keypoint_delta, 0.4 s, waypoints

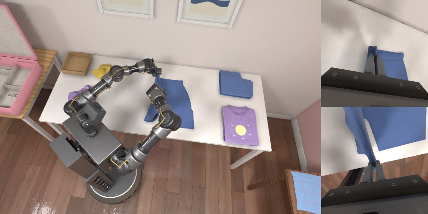R 37 1318 710, 0 100 0, 99 0 -14, 9. L 35 1424 1122, 31 85 42, 95 -25 -20, 5. Base. Camera 2344, 3 88 48, 100 -4 0

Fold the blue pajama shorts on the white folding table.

R535498495505500500496500501 L508499499502498503511497501 B500500500
